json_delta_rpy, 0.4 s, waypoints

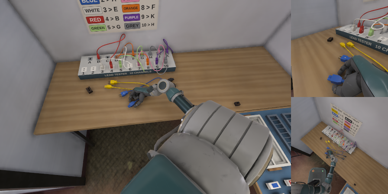R 431 -278 15, 5 66 -75, 100 -6 1, 17, tips 15 25 124, 15 70 126, 6 43 74, -10 41 66, -22 39 60. Base. Head -45 57. Camera 101 -54 693, 38 -38 -84, -71 -71 0

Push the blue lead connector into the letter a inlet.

{"arm": {"position": {"x": 0.9, "y": 1.5, "z": -1.1}, "rotation": {"roll": 1.5, "pitch": 0.0, "yaw": 1.0}, "grip": 0.06, "thumb": {"thumb_x": 0.5, "thumb_y": 7.4, "thumb_z": 0.1}, "index": {"index_x": 1.1, "index_y": -10.7, "index_z": 0.1}, "middle": {"middle_x": 0.4, "middle_y": 0.0, "middle_z": 0.0}, "ring": {"ring_x": 0.0, "ring_y": 0.1, "ring_z": 0.0}, "little": {"little_x": 0.1, "little_y": 0.0, "little_z": 0.2}}, "base": {"forward": 0.8, "left": 0.1, "turn_left": 0.0}, "head": {"pan": 0.2, "tilt": 0.0}}
